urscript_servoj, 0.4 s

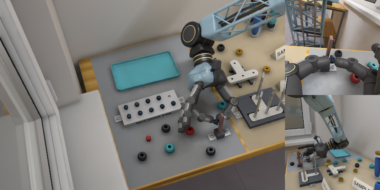R joints 14 71 44 89 -6 97 -59, 501 207 837, -94 8 -32, 4 99 15, 7, tips 0 -17 159, 30 94 176, 0 14 160, -30 94 176. Torso joints 448. Base. Camera -47 462 1715, 62 -6 -78, -19 -98 -8
servoj([0.2442, 1.2324, 0.7628, 1.5613, -0.1022, 1.6881, -1.0268])
rq_move(243)
set_thumb([0.000, -0.017, 0.159])
set_index([0.030, 0.094, 0.176])
set_middle([0.000, 0.014, 0.160])
set_ring([-0.030, 0.094, 0.176])
set_torso([0.448])
set_base([0.000, 0.000, 0.0000])

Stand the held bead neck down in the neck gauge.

servoj([0.2577, 1.1754, 0.7860, 1.5831, -0.0697, 1.7159, -1.0112])
rq_move(255)
set_thumb([0.000, -0.007, 0.153])
set_index([0.030, 0.095, 0.176])
set_middle([0.000, -0.003, 0.150])
set_ring([-0.030, 0.095, 0.176])
set_base([0.000, 0.000, 0.0001])
